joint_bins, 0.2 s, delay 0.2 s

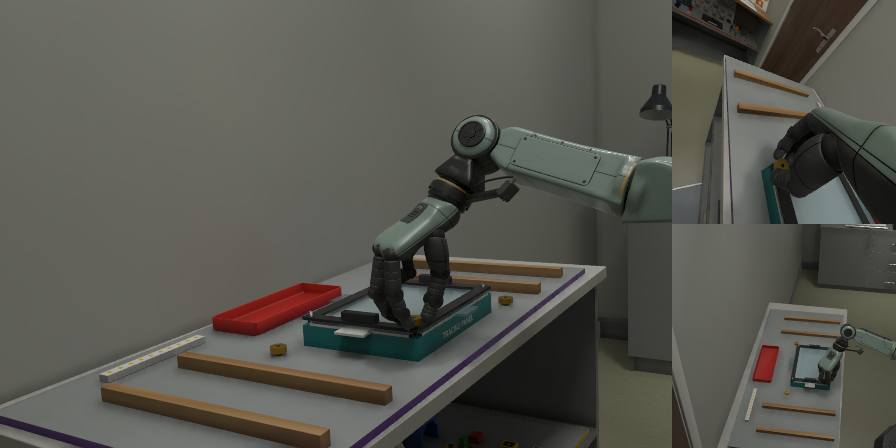R joints 29 13 92 30 -84 -55, 587 -157 80, 0 0 -100, 88 48 0, 15, tips 21 38 148, 31 70 150, 8 74 150, -13 51 68. Torso joints 710. Base. Camera 454 878 370, 22 -96 -15, -97 -22 -6

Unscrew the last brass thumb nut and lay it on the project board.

127 148 96 133 101 75 1 128 128 128 128 128 128 128 128 128 128 128 128 128 128 128 128
